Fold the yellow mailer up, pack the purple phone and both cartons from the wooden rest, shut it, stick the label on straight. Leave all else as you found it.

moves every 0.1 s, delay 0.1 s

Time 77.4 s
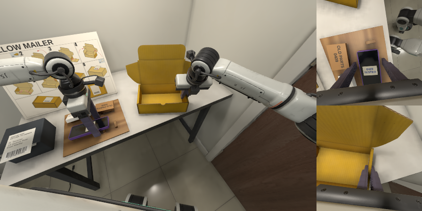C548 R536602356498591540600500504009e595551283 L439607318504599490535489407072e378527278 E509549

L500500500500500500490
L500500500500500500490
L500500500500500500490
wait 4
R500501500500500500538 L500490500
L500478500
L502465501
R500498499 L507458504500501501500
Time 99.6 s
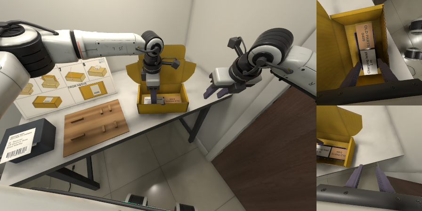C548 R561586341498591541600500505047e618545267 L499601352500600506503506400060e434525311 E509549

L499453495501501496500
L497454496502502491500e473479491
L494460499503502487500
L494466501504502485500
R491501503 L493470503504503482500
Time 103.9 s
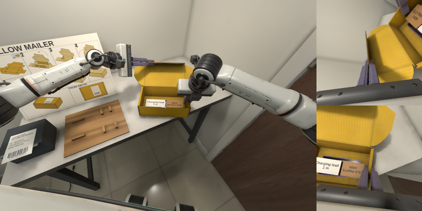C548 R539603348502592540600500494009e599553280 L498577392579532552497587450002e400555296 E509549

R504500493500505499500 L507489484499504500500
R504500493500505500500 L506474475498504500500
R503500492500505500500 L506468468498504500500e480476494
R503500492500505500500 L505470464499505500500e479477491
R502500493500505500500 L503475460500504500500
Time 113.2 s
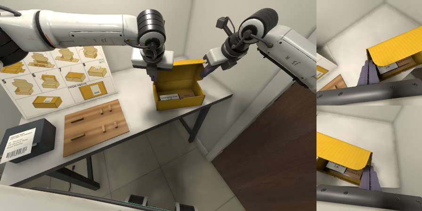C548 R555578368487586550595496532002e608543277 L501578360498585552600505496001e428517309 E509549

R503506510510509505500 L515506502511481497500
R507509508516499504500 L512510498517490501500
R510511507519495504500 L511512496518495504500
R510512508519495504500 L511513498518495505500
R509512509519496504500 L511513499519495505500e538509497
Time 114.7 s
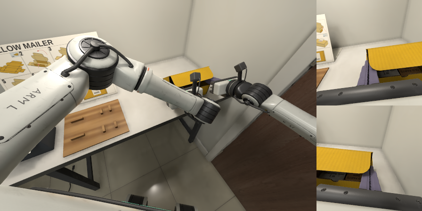C548 R562589378469538587595502532002e620564254 L515589361467538586593498537001e470529307 E509549

R500500500500501500540
R500500500500501500540
R500500500500500500535
hold
R500501500
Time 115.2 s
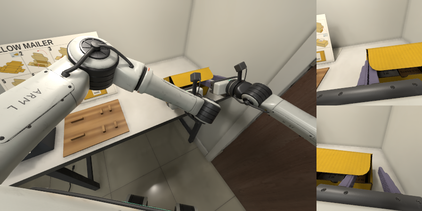C548 R562589378470538588595502532065e620565254 L515589361467538586593498537001e471529307 E509549

hold
hold
R501498497
R506492482
R513486467
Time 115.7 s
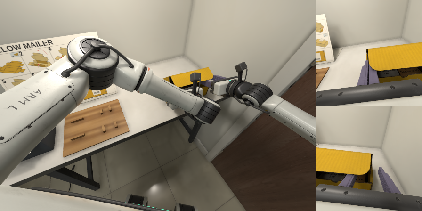C548 R563589377470537588595502532065e620565254 L515589361467538586593498537001e471529307 E509549

R515483460
R513482460499498499500
R509483466498494495500
R504483475497491491500
R499486483496488489500
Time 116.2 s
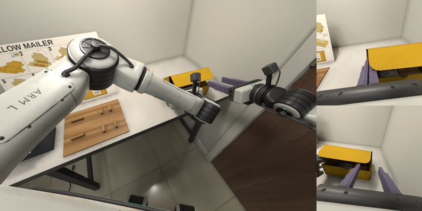C548 R569578356466542584592496538065e633553236 L515589361467538586593498537001e471529307 E509549

R496488489496487488500
R495490493496487488500
R494490495496487487500
R492489495496484485500
R491488495495482483500e494484522
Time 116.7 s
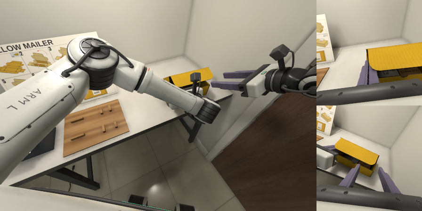C548 R566573352459556573579481559065e634545239 L515589361467538586593498537001e471529307 E509549

R491487495494481482500
R490487496494481481500
R489489497494481481500
R488490499494481481500
R486492503494481482500
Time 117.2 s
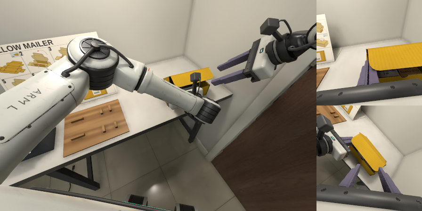C548 R561566350460577550542468585065e628537254 L515589361467538586593498537001e471529307 E509549

R483495507494481482500
R480499511495481481500
R478501515495481481500
R477503518495481481500
R476504519495481482500
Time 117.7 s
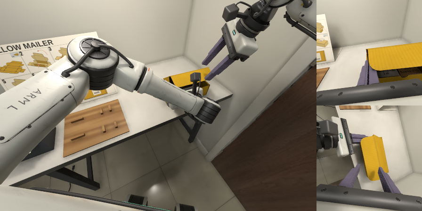C548 R550565356476593527497471596065e610527276 L515589361467538586593498537001e471529307 E509549

R477508519495483483500
R480514517496486485500
R488520512499491490500
R496523507
R500515504
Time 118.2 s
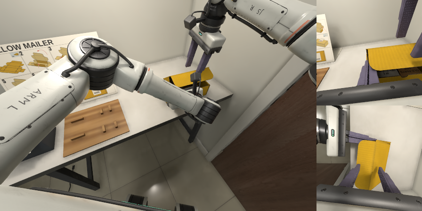C548 R541572364495599515466484593065e582521289 L515589361467538586593498537001e471529307 E509549

R500505501
hold
hold
L501500500501500500528
hold
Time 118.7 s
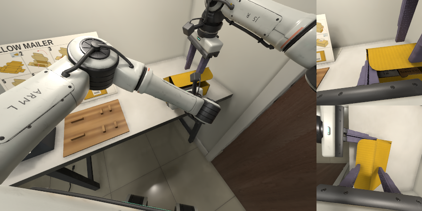C548 R541575364494599516466483593065e582523290 L515589361466538586593498537001e471529307 E509549

hold
L500500500
hold
hold
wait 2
L501500499498500499500
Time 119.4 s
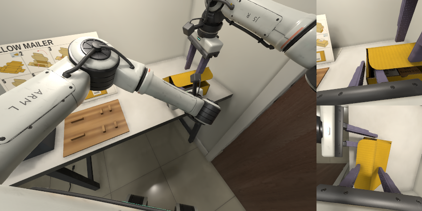C548 R541575364494598516467483593065e582523290 L515589361467537587593498537029e471530307 E509549

L503501492493500497500
L507501484487501494500
L508501480484501493500
L506501480483500493500
L498502479485500494500
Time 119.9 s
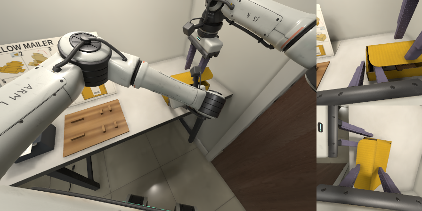C548 R541575364494599516467483593065e582523290 L518590354471556577593498536029e466527308 E509549

L486501480488501495500
L471499489493501495500
L461496501496501493500
L464493519496503490500
L471490534495504486500
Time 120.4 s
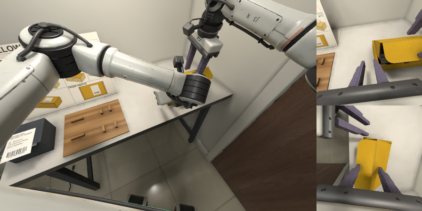C548 R541575364494598516467483593065e582523290 L507589348479570568593493535029e448524312 E509549

L475489541495504485500
L476489542495505484500e445500488
L479490542494505483500
L485492544494506481500
L500499544493507479500
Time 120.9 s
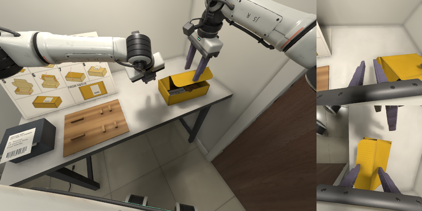C548 R541575364494598516467483593065e582523290 L493583369507579560591470529029e417524307 E509549

L515505543493507477500
L527510540493507476500
L533514536493507477500
L535517529495506481500
L537519521497504486500
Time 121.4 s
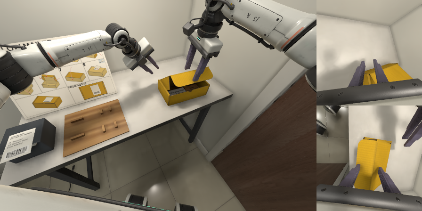C548 R541575364494598516467483593065e582523290 L502586392547576545575438525029e417536308 E509549

L538520512498502492500
L537521505
L536521501
R500501501 L533519499
R499506504 L524513493
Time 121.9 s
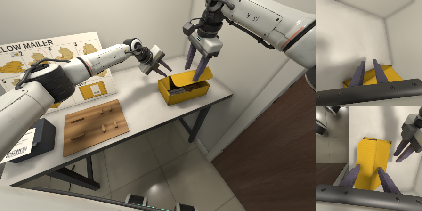C548 R541575364494598516467483593065e582523290 L521596399559570540567430525029e437545311 E509549

R497511508 L514505489
R496513509 L506502492
R496514509
R497515507
R498515506 L500500499
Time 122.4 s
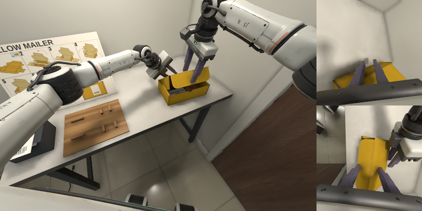C548 R539580368494599516467483593065e577525291 L528600396559570541567430525029e440546311 E509549

R499516505
R499517503
R500517500
R501516497
R502516495
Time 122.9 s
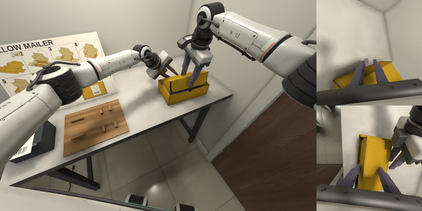C548 R539587370494598517466482592066e577529292 L528599395559570541567430524029e440546311 E509549

R502514494
hold
hold
R501504498
hold
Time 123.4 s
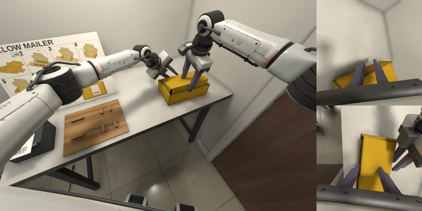C548 R539590368494598518467481592066e580531291 L528600395559570540567430525029e440546311 E509549

hold
hold
R504496490 L487494505
R507490481 L473487509
R508492480 L465477502
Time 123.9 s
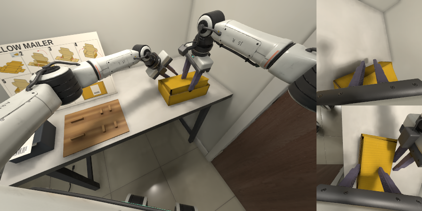C548 R540590366494598517466482592066e582531290 L526599396559570540567430525029e439546311 E509549

R506500484 L465470492
R504510490 L463467487
R502518494 L463468485500501499500
R502523496 L461474481499502497500
R501521496 L460479478498504496500e456493481
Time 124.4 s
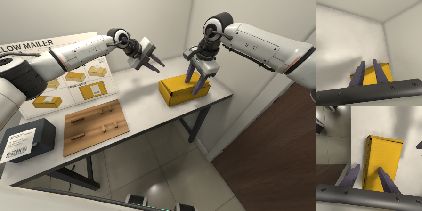C548 R543593359494598517467482592065e591533287 L504581392560569541566429524029e412539306 E509549

R501513497 L459486474498505494500e456501476
L459492471498506492500e457508472
L458497470498507491500
L458497469498508491500
L459497469498508491500
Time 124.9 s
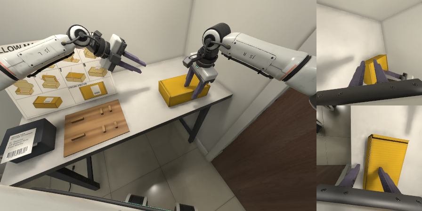C548 R543596359494598518467480592065e592535287 L481576377572561533558421520029e389542290 E509549

L459498469498508491500
L459498470498507491500
R501505498 L459497470498507490500
R501493498 L459497469498508490500
R501478499 L458497470499508491500
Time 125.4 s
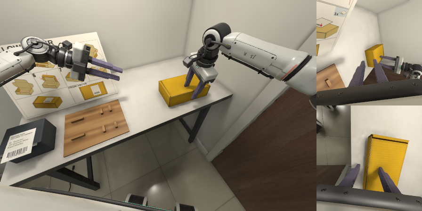C548 R543596358494598518467481592065e592534287 L458574360585548521546413515029e376543273 E509549

R500468508501500500500 L458497469499507491500
R501468516504500501500 L458497469498507491500
R503473525506500502500 L458497469498507491500
R504475532508500503500 L459497469499507490500
R504476535509500504500 L460498467499506491500
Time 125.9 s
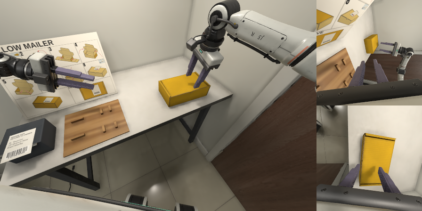C548 R544582365492597522467477591065e589528288 L437572345593535510534407512029e371541263 E509549

R504476536510500504500 L461499465499505492500
R504476535510500503500 L464500463499502493500
R504477532509500502500 L467501460500499494500
R503486519 L471502457501496495500
R501496506502500501500 L475503456502493496500e495467467
